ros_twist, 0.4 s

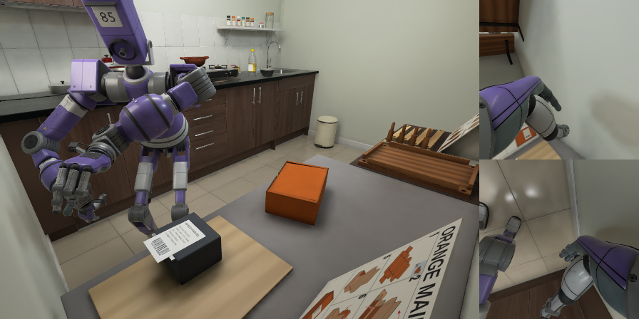R 218 -230 564, -95 -1 -31, 29 -39 -87, 96, tips 15 -9 123, 21 104 125, 4 104 125, -13 104 122. L 753 38 942, 70 -13 -70, -71 -21 -67, 18, tips 15 -24 124, 15 -69 125, 6 -43 74, -10 -40 66. Base. Camera 1167 374 1238, -90 3 -43, 4 100 0

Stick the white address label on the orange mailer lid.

right_twist: {linear: {x: 0.000, y: 0.000, z: 0.000}, angular: {x: 0.00, y: 0.00, z: 0.00}}
right_gripper: {position: 0.096}
right_thumb: {thumb_x: 0.000, thumb_y: 0.000, thumb_z: 0.000}
right_index: {index_x: 0.000, index_y: 0.000, index_z: 0.000}
right_middle: {middle_x: 0.000, middle_y: 0.000, middle_z: 0.000}
right_ring: {ring_x: 0.000, ring_y: 0.000, ring_z: 0.000}
left_twist: {linear: {x: -0.049, y: 0.041, z: 0.046}, angular: {x: 0.09, y: 0.21, z: 0.41}}
left_gripper: {position: 0.018}
left_thumb: {thumb_x: 0.000, thumb_y: 0.000, thumb_z: 0.000}
left_index: {index_x: 0.000, index_y: 0.000, index_z: 0.000}
left_middle: {middle_x: 0.000, middle_y: 0.000, middle_z: 0.000}
left_ring: {ring_x: 0.000, ring_y: 0.000, ring_z: 0.000}
cmd_vel: {linear: {x: 0.000, y: 0.000}, angular: {z: 0.000}}
